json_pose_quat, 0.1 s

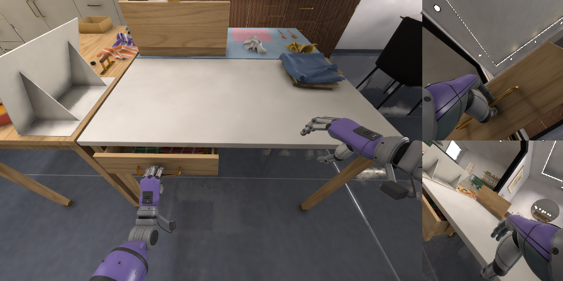R 458 -284 901, 38 18 -91, 82 38 42, 67, tips 15 6 124, 21 87 125, 3 88 125, -12 88 122. L 494 191 700, 93 0 -36, -36 0 -93, 0, tips 14 -43 122, 21 -50 123, 3 -46 123, -13 -47 122. Base. Head 0 50. Camera 180 0 1253, 64 0 -77, 0 -100 0
{"right": {"position": [0.458, -0.284, 0.901], "rotation": [0.115, 0.523, 0.824, 0.185], "gripper": 0.067, "thumb": [0.015, 0.006, 0.124], "index": [0.021, 0.087, 0.125], "middle": [0.003, 0.088, 0.125], "ring": [-0.012, 0.088, 0.122]}, "left": {"position": [0.494, 0.191, 0.700], "rotation": [0.398, -0.583, 0.583, -0.402], "gripper": 0.000, "thumb": [0.014, -0.043, 0.122], "index": [0.021, -0.050, 0.123], "middle": [0.003, -0.046, 0.123], "ring": [-0.013, -0.047, 0.122]}, "base": [0.000, 0.000, 0.000], "head": [-0.002, 0.872]}

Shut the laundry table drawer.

{"right": {"thumb": [0.015, 0.005, 0.124], "index": [0.021, 0.088, 0.125], "middle": [0.004, 0.088, 0.125]}, "left": {"position": [0.496, 0.192, 0.702], "rotation": [0.398, -0.583, 0.584, -0.401], "thumb": [0.020, -0.071, 0.107], "index": [0.020, -0.036, 0.116], "middle": [0.004, -0.042, 0.120]}, "head": [0.000, 0.869]}
